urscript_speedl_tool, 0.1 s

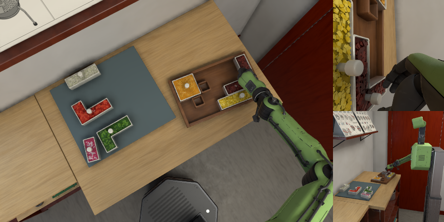R 357 991 333, 42 68 59, -81 -1 59, 36, tips 15 21 124, 24 72 126, 7 71 126, -10 41 59. Base. Camera 1079, 0 98 18, 100 0 0

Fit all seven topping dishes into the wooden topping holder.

speedl(in_tool([-0.090, 0.136, 0.042, 0.34, -0.31, 0.73]), a=5)
rq_move(145)
set_thumb([0.000, 0.000, 0.000])
set_index([0.000, 0.000, 0.000])
set_middle([0.000, 0.000, 0.000])
set_ring([0.000, 0.000, 0.000])
set_base([0.000, 0.000, 0.00])
